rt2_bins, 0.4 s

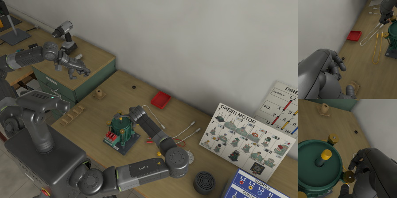R 461 -85 172, 0 0 -100, 75 66 0, 20, tips 17 22 107, 17 71 107, 6 43 74, -10 40 66, -22 39 60. L 420 246 352, 1 0 -100, -82 58 -1, 20, tips 17 -22 106, 17 -72 108, 6 -43 74, -10 -40 66, -22 -39 60. Base. Camera -146 -537 1225, 57 34 -75, 56 -83 5

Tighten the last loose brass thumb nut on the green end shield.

0 129 128 128 128 128 183 201 128 128 128 128 128 128 128 128 128 128 128 128 128 128 128 128 128 128 128 128 128 201 128 128 128 128 128 128 128 128 128 128 128 128 128 128 128 128 128 128
